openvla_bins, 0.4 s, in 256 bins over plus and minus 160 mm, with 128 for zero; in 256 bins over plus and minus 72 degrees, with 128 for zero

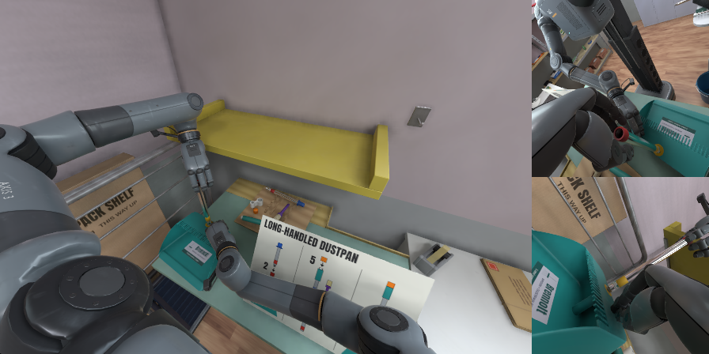R -171 210 689, -6 20 98, -57 -81 13, 0, tips 14 48 120, 24 52 125, 6 54 126, -13 47 121. L -223 20 610, -5 73 68, -48 -62 62, 30, tips 16 -24 123, 26 -72 125, 6 -70 124, -14 -66 121. Head 29 38. Camera 1506, 0 -79 -61

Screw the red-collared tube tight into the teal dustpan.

128 128 128 128 128 128 0 128 128 128 128 128 128 128 128 128 128 128 128 127 128 128 128 61 75 102 128 128 129 128 129 128 128 128 128 128 125 128 128 128
